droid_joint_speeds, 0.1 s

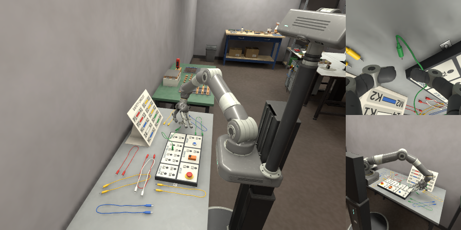R joints 65 63 5 67 -143 -77 -5, 426 -515 929, 16 35 -92, -73 67 12, 22, tips 0 -24 158, 30 123 159, 0 22 160, -30 124 157. Torso joints 874. Base. Camera 303 886 1844, 10 -85 -51, -99 -13 2

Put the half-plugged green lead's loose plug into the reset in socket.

[-0.34, 0.06, -0.37, -0.09, 0.10, -0.10, -0.37, 0.86, 0.000, 0.000, 0.000, 0.000, 0.000, 0.000, 0.000, 0.000, 0.000, 0.000, 0.000, 0.000, -0.001, 0.000, 0.000, 0.00]
